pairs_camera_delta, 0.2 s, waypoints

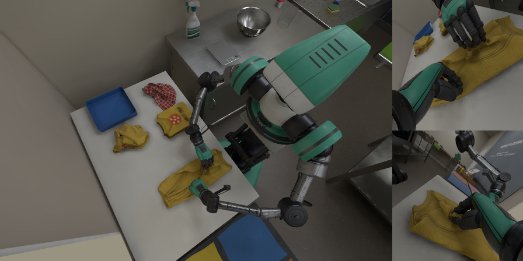R 75 183 1091, 17 71 69, 49 55 -68, 0, tips 16 41 124, 23 54 126, 5 52 126, -13 52 122, -29 55 110. L 19 314 1048, -4 43 90, 56 76 -33, 0, tips 15 -39 123, 21 -53 125, 4 -55 124, -12 -50 122, -28 -53 109. Base. Camera 1916, 5 -43 -90

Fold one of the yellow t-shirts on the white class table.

R: position x=+2 y=+3 z=-1 rotation rx=+0.4 ry=-0.2 rz=+0.1 grip=+31 thumb thumb_x=-1 thumb_y=-17 thumb_z=+0 index index_x=-2 index_y=+16 index_z=-1 middle middle_x=-1 middle_y=+18 middle_z=+0 ring ring_x=+0 ring_y=+17 ring_z=+0 little little_x=+2 little_y=+16 little_z=-1 | L: position x=+0 y=+2 z=+3 rotation rx=+0.0 ry=-0.3 rz=+0.1 grip=+4 thumb thumb_x=+0 thumb_y=+3 thumb_z=+1 index index_x=+0 index_y=-2 index_z=+1 middle middle_x=+0 middle_y=-1 middle_z=+0 ring ring_x=+0 ring_y=+0 ring_z=+0 little little_x=+0 little_y=+0 little_z=+0 | base forward=+0 left=+0 turn_left=+0.0
